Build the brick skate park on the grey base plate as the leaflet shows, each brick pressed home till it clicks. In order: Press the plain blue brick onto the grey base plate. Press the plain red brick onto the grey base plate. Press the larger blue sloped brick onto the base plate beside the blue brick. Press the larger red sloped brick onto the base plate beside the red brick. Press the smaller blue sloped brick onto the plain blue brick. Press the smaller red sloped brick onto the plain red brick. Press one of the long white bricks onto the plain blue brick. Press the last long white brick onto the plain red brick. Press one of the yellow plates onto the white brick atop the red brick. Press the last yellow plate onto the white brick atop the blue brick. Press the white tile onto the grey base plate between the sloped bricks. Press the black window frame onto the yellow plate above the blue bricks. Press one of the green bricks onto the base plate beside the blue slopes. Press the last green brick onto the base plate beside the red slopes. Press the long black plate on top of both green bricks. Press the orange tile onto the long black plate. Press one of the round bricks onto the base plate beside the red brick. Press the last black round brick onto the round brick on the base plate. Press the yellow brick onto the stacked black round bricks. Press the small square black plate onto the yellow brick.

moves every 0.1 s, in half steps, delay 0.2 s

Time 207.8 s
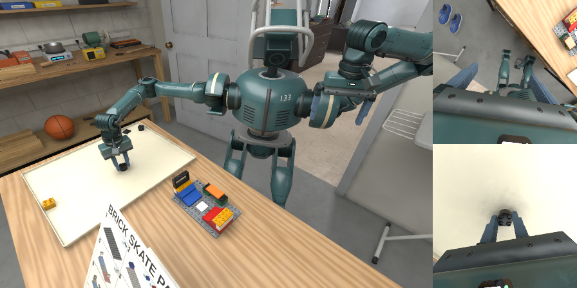C537 R403651410500600500425500434031e421594484 L583578381501600500403501524110e652540405

R528440485500516500500
R554436474500522500500
R579438461500526500500
R598446454502530500500
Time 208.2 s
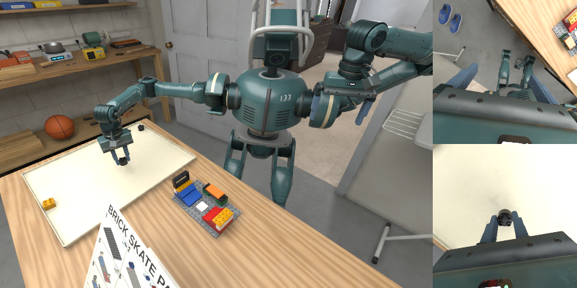C537 R407640408500600499419499441031e420594483 L583578381501600500403501524110e652540405

R609454447500532498500
R612466445500532498500
R616472444500532500500
R618480444500532500500e503492410 Le500500500
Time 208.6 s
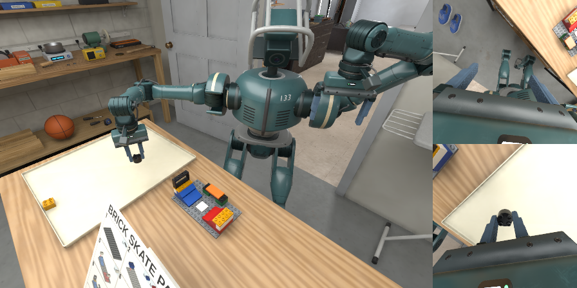C537 R428629398500600499408500460031e419594473 L583578381501600500403501524110e652540405

R618486444500534500500e510488406
R618490444500534500500
R618496444500532500500
R618500444498532498500e537484396
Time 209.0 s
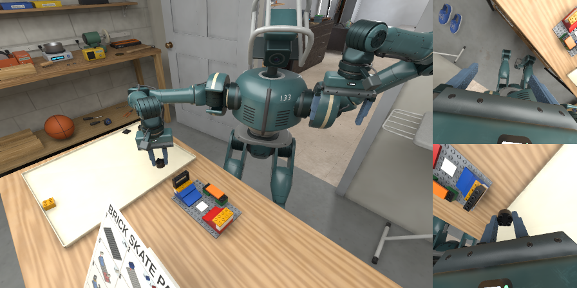C537 R454625387499600500401499483031e420593454 L583578381501600500403501524110e652540405

R620506442498534498500e542474402
R616510444500534500500e552480402
R618516444500532500500e563490401
R616526446498532500500e570498408
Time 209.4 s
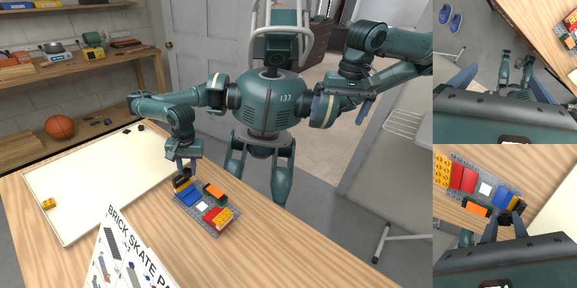C537 R479626375500600500400500507031e427589431 L583578381501600500403501524110e652540405

R612534445498532500500
R603544450498532500500
R588554456498530500500
R562562469498524498500
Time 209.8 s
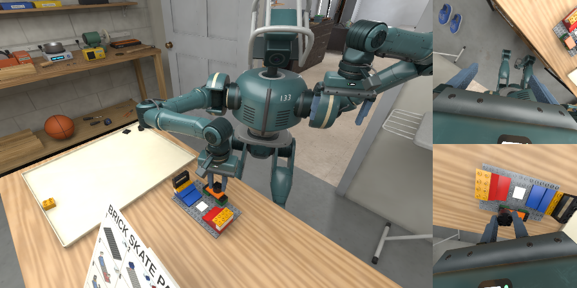C537 R504632364500600500405499530031e442588411 L583578381501600500403501524110e652540405

R536560482500518498500
R515550492500512500500
R506534497
R500518498498502500500
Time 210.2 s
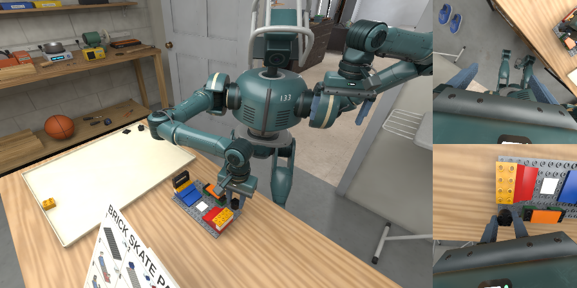C537 R516644358500600501411500545031e453593401 L583578381501600500403501524110e652540405

hold
hold
hold
R498504502
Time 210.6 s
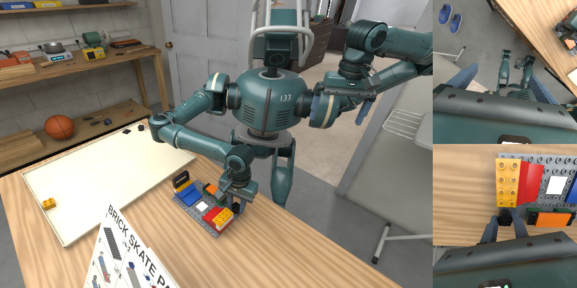C537 R516647358500600500411500546031e454596401 L583578381501600500403501524110e652540405

R498510502
R498510500
R500508500
R500506500
R500506500
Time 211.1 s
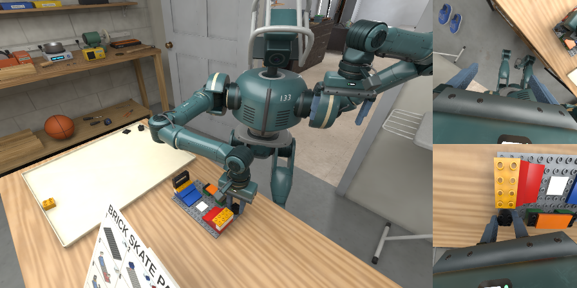C537 R516649358500600500411500546031e454596401 L583578381501600500403501524110e652540405

R500504500
hold
hold
R500504500
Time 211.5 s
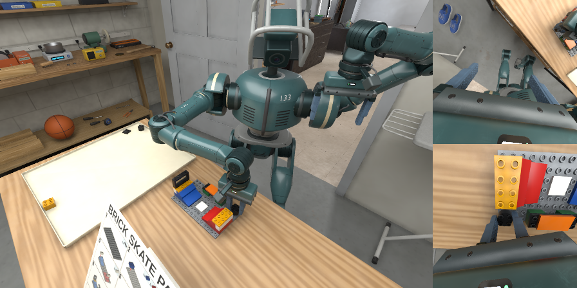C537 R516650358500600500411500546031e454597401 L583578381501600500403501524110e652540405

R500510500
R500516500
R500520500
R500524500
R500526500
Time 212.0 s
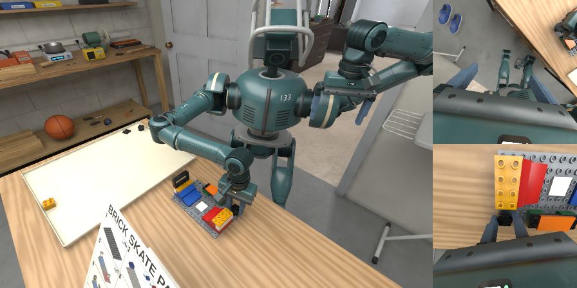C537 R516650358500600499411500546031e454597401 L583578381501600500403501524110e652540405

R500530500
R500532500
hold
R500526500
